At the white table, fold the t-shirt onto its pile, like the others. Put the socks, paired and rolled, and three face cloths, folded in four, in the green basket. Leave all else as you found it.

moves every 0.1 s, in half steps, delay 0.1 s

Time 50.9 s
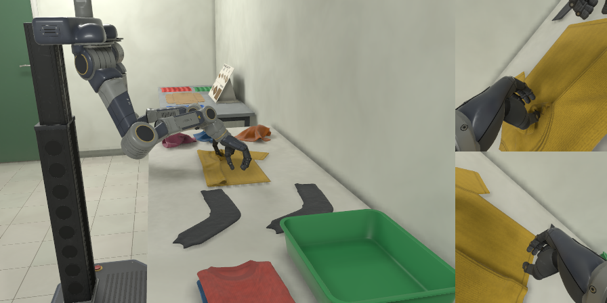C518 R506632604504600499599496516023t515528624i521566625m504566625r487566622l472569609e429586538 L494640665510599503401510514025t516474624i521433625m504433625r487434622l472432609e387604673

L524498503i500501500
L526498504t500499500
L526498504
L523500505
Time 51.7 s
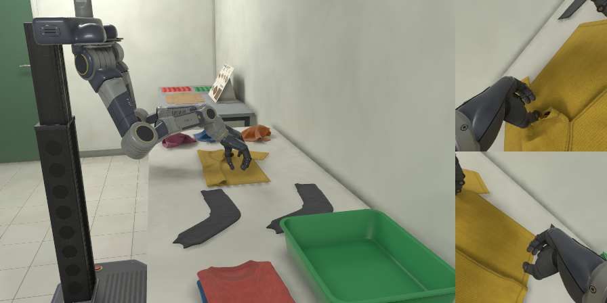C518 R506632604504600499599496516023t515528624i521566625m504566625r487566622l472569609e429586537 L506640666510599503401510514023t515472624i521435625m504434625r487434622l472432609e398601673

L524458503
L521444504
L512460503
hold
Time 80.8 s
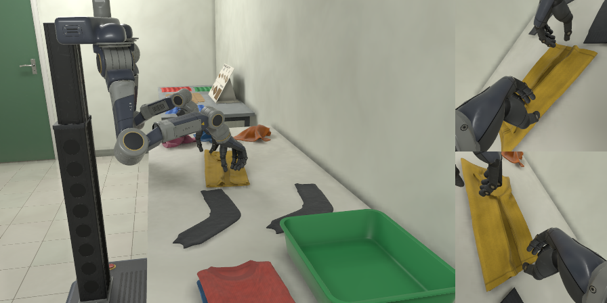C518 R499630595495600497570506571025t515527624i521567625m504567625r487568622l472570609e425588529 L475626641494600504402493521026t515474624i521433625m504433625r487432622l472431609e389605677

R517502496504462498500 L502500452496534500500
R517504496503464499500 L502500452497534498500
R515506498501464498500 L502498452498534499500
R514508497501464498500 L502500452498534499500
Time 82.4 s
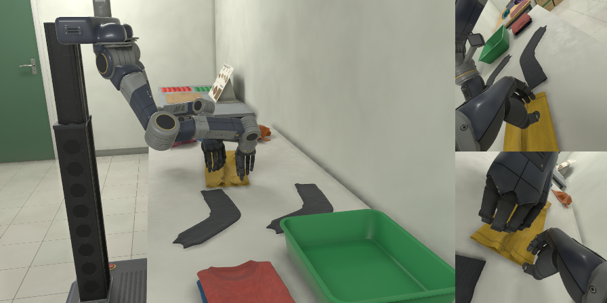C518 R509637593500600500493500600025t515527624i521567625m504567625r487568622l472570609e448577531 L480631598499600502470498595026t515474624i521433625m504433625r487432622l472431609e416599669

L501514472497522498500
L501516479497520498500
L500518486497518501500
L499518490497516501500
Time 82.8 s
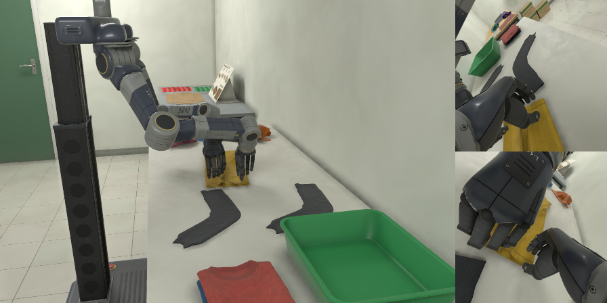C518 R509637593500600500493500600025t515527624i521567625m504567625r487568622l472570609e448577531 L481634592500600501487499599026t515474624i521433625m504433625r487432622l472431609e421596666

hold
L498502499500502500500
hold
hold
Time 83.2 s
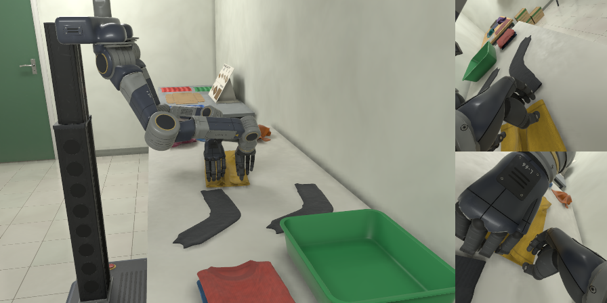C518 R509637593500600500493500600025t515527624i521567625m504567625r487568622l472570609e448577531 L481637590500600500492500600026t515474624i521433625m504433625r487432622l472431609e423595665

L498498503
hold
R499504502 L498504503499500497500
R501512503500500504500 L499514502502500494500
R502518504498498506500 L501520503502502494500
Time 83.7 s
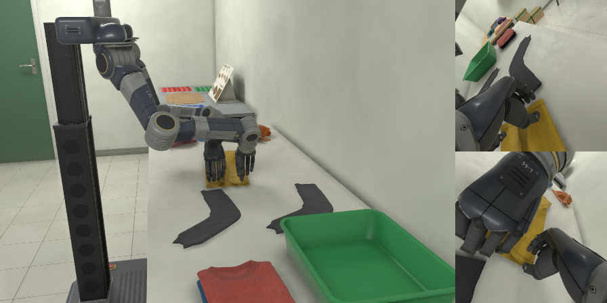C518 R509638593499600500493500600025t515527624i521567625m504567625r487568622l472570609e448577531 L481638591501600500492500600026t515474624i521433625m504433625r487432622l472431609e423595666

R505520503498498506500 L501520503500502493500
R503516502500500504500 L500516504
L499506502499500497500
L497500501t500499500i500499500m500499500r500502500l500502500
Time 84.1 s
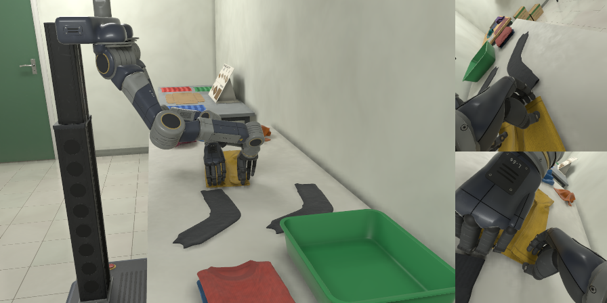C518 R510642593495600499492500600025t515527624i521567625m504567625r487568622l472570609e451577535 L482642591505600500493500600026t515474624i521433625m504433625r487432622l472431609e422596666

Lt500495499i500501500m500501500r500504500l500504500
Lt501490498i499504500
Lt501490497i499505499m500502499
Lt500494499m500502500r500502500l500502500
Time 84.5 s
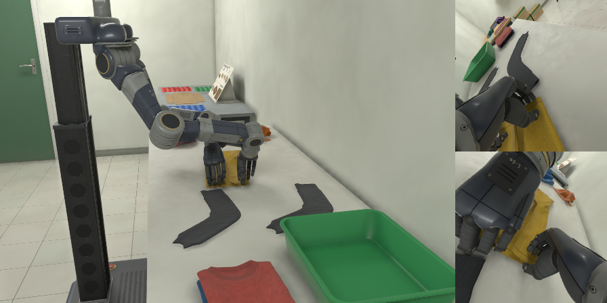C518 R510641593495600499492500600025t515527624i521567625m504567625r487568622l472570609e451577535 L482642591505600500493500600021t515469623i521434625m504433625r487436622l472434609e421596666

R501500503 L498498503t499500500i500501500r500502500l500502500
Lt499503502i500499501
Lt500504501r500502500l500502500
Lt500508502i501496501m500498501r500494500l500494500
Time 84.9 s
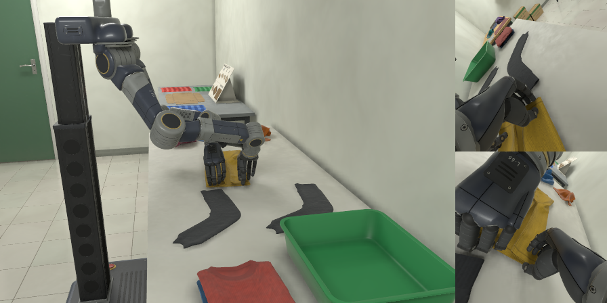C518 R511642594495600499492500600025t515527624i521567625m504567625r487568622l472570609e451577535 L482642591505600500493500600015t515466623i520436625m504435625r487438622l472436609e421596666

Lt500507501
hold
L497500501m500499500
R496502502 L497502501
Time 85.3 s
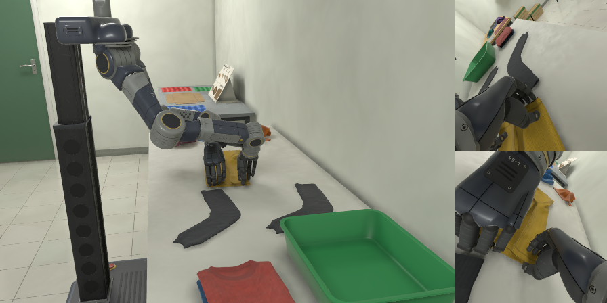C518 R511642594495600499492500600025t515527624i521567625m504567625r487568622l472570609e451577535 L482642591505600500493500600025t515473624i521433626m504433626r487432622l472430609e421596666

R496504502
R497504501 L499502502
R497504501m500501500
L499500502
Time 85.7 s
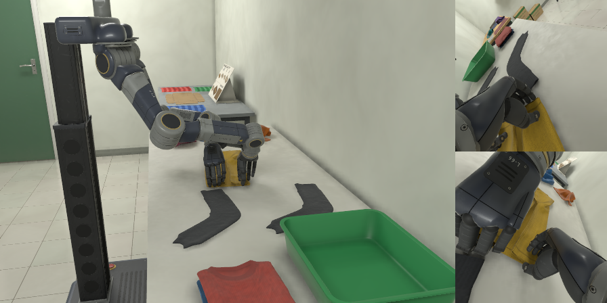C518 R511642594495600500492500600025t515527624i521567625m504567625r487568622l472570609e451577535 L482642591505600500493500600025t515473624i521433626m504433625r487432622l472430609e421596666

R497504501m500501501 L499502502
Ri500501500 Lt500501500
hold
Rm500502501
hold
Lt500502501
Rt500502500i501500500m500500501r500498500l500498500 Lt500500501i500503500m500502500r500502500l500502500
Rt500506500i500496500m500496501r500495500l500495500 L497500501t500496500i500506500m500505500r500506500l500505500
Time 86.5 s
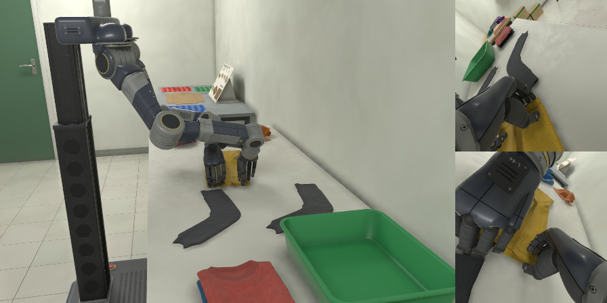C518 R511642594495600500492500600025t515527624i521567625m504567625r487567622l472570609e451577535 L482642591505600500493500600025t515473624i521433626m504433625r487432622l472430609e421596666

R498502496r500495500l500495500 L498502499t500495500i500506500m500505500l500505500
Rt500505500i500496500m500495500r500495500l501495500 L498502496t500494500i500506500m500505500r500506500l500505500
R499504494t500505500i500496500m500495500r500495500l501495500 L499502494i500507500m500505500r500506500l500505500
R500504493t500505500i500496500m500495500r500495500l500495500 L499502494t500494500i500507500m500505500r500506500l500505500
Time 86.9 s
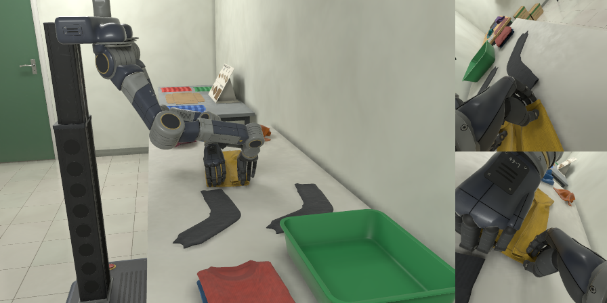C518 R511642593495600500492500600014t515533625i521563625m504562625r487561622l472563609e451577535 L482642591506600500493500600015t515469625i521440626m504439626r487439622l472436609e422596666

R498504492t500505499i500496500m500496500r500495500l500495500 L498502496t500494500i499507500m500506500r500506500l501506500
R497504493t500505499i500496500m500496500r500495500l500495500 L498504496t500493499i499507499m500506500r500506500l501506500
R499502494t500505500i500496500m500496500r500495500l500495500 L499504497t501492499i500508498m500506499r500506499l500506500
R499504494i500495500m500496500r500494500l500495500 L499504497m500506499r500506499l500505500
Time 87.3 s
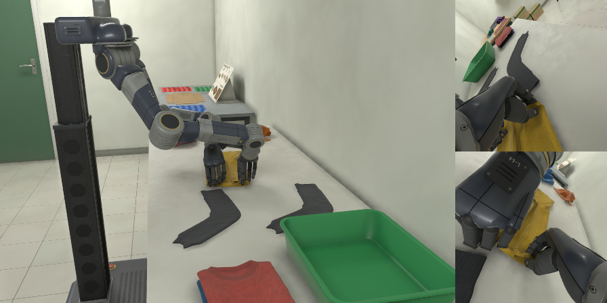C518 R511642592495600500492500600005t515537624i521558625m504557625r487555622l472557609e451577535 L482642589506600500493500600004t514466625i521447626m504446626r487447622l473444609e422596665

R500504493t500505500i500495500m500496500r500494500l500495500 L498504496t501497499m500506499r500505500l500506500
Rt500507499i500494500m500495500r500494500l500495500 Lm500506500
Rt500508499i500493499m500495500l500496500 Lt501491498i499502499m500501499
Rt500506498m500499499r500499500 Lt503474491i498510496m500504497
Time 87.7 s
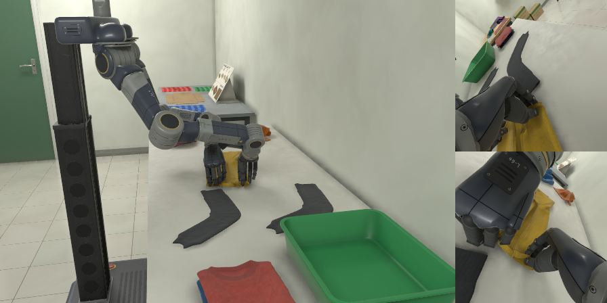C518 R511642591495600500492500600002t515538626i521555627m504554626r487548622l472551609e451577535 L482642589506600500493500600002t514467625i522450625m504450626r487452622l472450609e423596665

Rt502524491i499487495m500494497 L497506501t505459481i498518491m501508494
Rt504539480i498479490m501489494 Lt507454474i498524488m501512493
Rt506546473i497474487m501486494
Rm501487494r500499500
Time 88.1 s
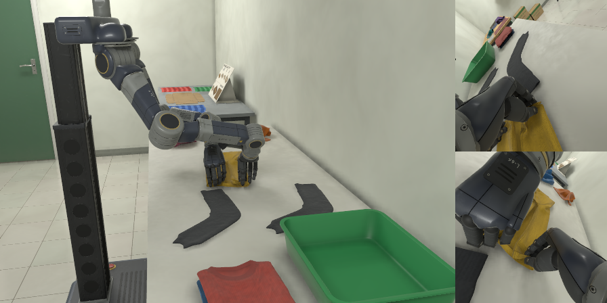C518 R511642591495600500492500600000t515540625i521554626m504553625r487547622l472549609e451577535 L482642588506600500493500600000t513462625i520448626m502449625r487452622l472451609e423596665

Lt508456474i498527486m504513493
hold
Rm502487493
R498502499 L496500502t507455474
R497488501 L498486503
R498470503 L498468506
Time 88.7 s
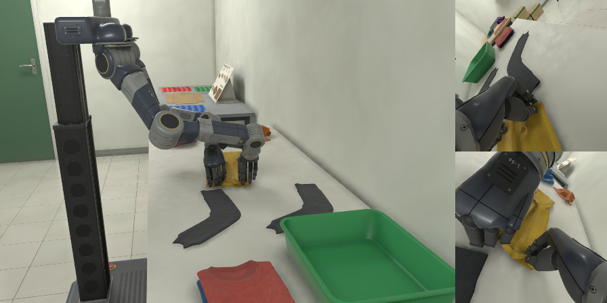C518 R511642591495600500492500600000t515543624i522555627m504553626r487546622l472549609e451577535 L482642588506600500493500600000t514461625i521447626m501449625r487453622l472451609e423596665

R497446512499500494500 L500444512500498507500
R496436517499500490500 L499436516500498512500i496529486
R495458511500502493500 L498458511
L497486505
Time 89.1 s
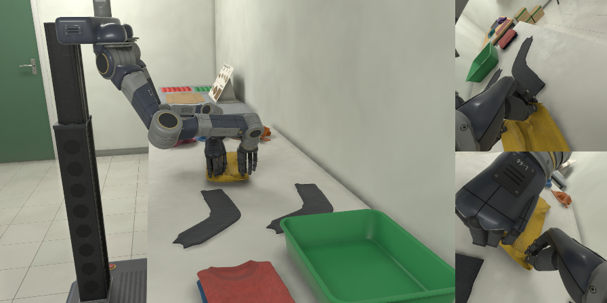C518 R511632593499600499492501600000t515543624i522555627m505554626r487546622l472549609e450575532 L482632591501600500492500600000t515458624i522445627m502451624r487453622l472451609e425595665

Lm503511494
hold
hold
Li495530485
